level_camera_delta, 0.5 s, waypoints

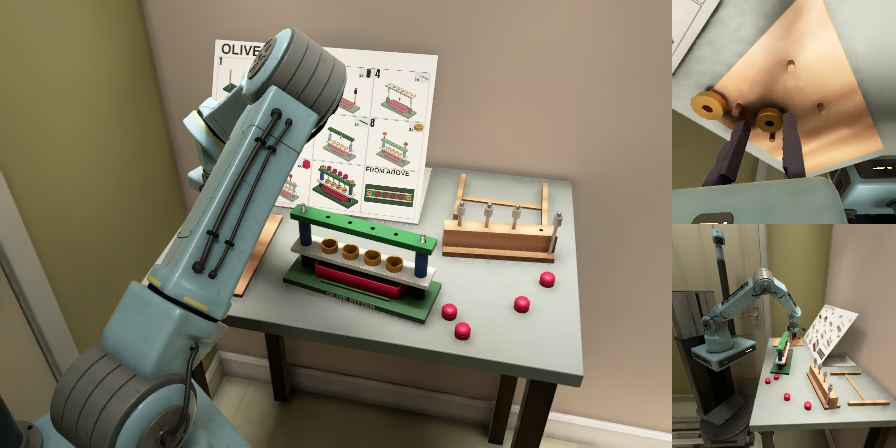R -215 703 912, 0 100 0, 76 0 -64, 39. Base. Camera 736, -2 62 79, 100 3 0

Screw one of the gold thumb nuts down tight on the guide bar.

R499506500500500500485 B500500500
